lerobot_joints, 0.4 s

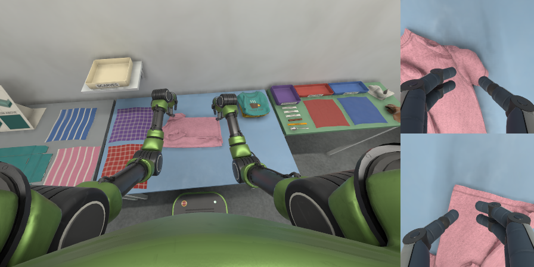R joints -7 19 84 11 -63 163, 649 -139 845, 2 -1 -100, -93 -37 -2, 26, tips 0 -22 146, 12 21 146, -12 21 147. L joints -5 26 75 12 -60 161, 691 150 851, 2 1 -100, 93 -37 2, 35, tips 0 26 146, 12 -25 147, -12 -25 146. Torso joints 632. Base. Camera 100 -3 1619, 47 -2 -88, -4 -100 0
{"right_j1.pos": -6.6, "right_j2.pos": 18.8, "right_j3.pos": 83.8, "right_j4.pos": 10.6, "right_j5.pos": -62.7, "right_j6.pos": 162.8, "right_grip.pos": 21, "right_thumb_x.pos": 0.0, "right_thumb_y.pos": -22.2, "right_thumb_z.pos": 145.7, "right_index_x.pos": 11.5, "right_index_y.pos": 20.9, "right_index_z.pos": 146.5, "right_middle_x.pos": -11.5, "right_middle_y.pos": 20.9, "right_middle_z.pos": 146.6, "left_j1.pos": -5.0, "left_j2.pos": 25.5, "left_j3.pos": 74.6, "left_j4.pos": 11.6, "left_j5.pos": -60.5, "left_j6.pos": 160.9, "left_grip.pos": 27, "left_thumb_x.pos": 0.0, "left_thumb_y.pos": 26.3, "left_thumb_z.pos": 145.9, "left_index_x.pos": 11.5, "left_index_y.pos": -25.3, "left_index_z.pos": 146.7, "left_middle_x.pos": -11.5, "left_middle_y.pos": -25.3, "left_middle_z.pos": 146.5, "t1.pos": 631.6, "forward.pos": 0.0, "left.pos": 0.0, "turn_left.pos": 0.0}

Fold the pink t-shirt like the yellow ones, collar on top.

{"right_j1.pos": -6.5, "right_j2.pos": 19.6, "right_j3.pos": 82.5, "right_j4.pos": 10.3, "right_j5.pos": -60.7, "right_j6.pos": 162.7, "right_grip.pos": 21, "right_thumb_x.pos": 0.0, "right_thumb_y.pos": -22.1, "right_thumb_z.pos": 145.7, "right_index_x.pos": 11.5, "right_index_y.pos": 20.7, "right_index_z.pos": 146.5, "right_middle_x.pos": -11.5, "right_middle_y.pos": 20.8, "right_middle_z.pos": 146.6, "left_j1.pos": -4.9, "left_j2.pos": 26.2, "left_j3.pos": 73.3, "left_j4.pos": 11.6, "left_j5.pos": -58.3, "left_j6.pos": 160.6, "left_grip.pos": 27, "left_thumb_x.pos": 0.0, "left_thumb_y.pos": 25.6, "left_thumb_z.pos": 145.8, "left_index_x.pos": 11.5, "left_index_y.pos": -24.8, "left_index_z.pos": 146.6, "left_middle_x.pos": -11.5, "left_middle_y.pos": -25.0, "left_middle_z.pos": 146.4, "t1.pos": 631.6, "forward.pos": 0.0, "left.pos": 0.0, "turn_left.pos": 0.0}
